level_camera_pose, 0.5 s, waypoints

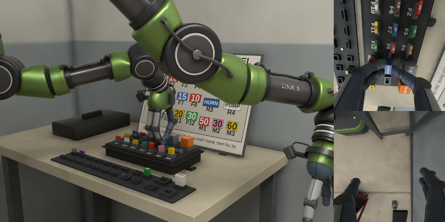R 304 370 688, 0 100 0, 66 0 75, 126, tips 0 -75 146, 12 74 147, -12 74 147. L -15 303 1010, 2 100 0, 63 -1 78, 9, tips 0 11 143, 12 -15 146, -12 -15 146. Base. Camera 376, 0 22 98, 100 1 0
R576592422500600500566500575126t500500500i500500500m500500500 L496576503502600500563499578009t500500500i500500500m500500500 B500500500

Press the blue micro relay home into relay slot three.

R576593422500600500566500575126 L496575503502600500563499578016t500504500i500496500m500497500
